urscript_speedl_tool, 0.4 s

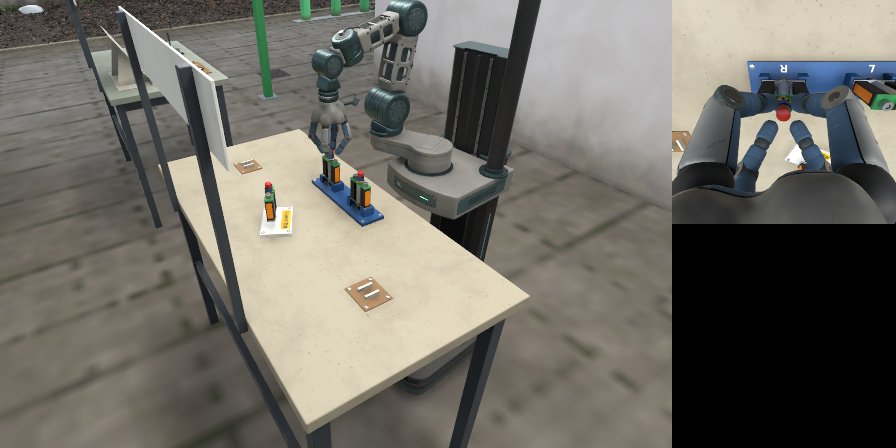R -32 587 1234, 0 100 0, -24 0 -97, 30, tips 0 -25 157, 24 0 157, 0 24 157, -24 0 157. Base. Camera 732, -1 58 81, 100 2 0

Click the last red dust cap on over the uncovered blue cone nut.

speedl(in_tool([-0.004, 0.012, -0.092, 0.00, 0.00, 0.00]), a=5)
rq_move(148)
set_thumb([0.000, -0.049, -0.001])
set_index([0.046, 0.000, 0.000])
set_middle([0.000, 0.043, 0.000])
set_ring([-0.045, 0.000, 0.000])
set_base([0.000, 0.000, 0.000])
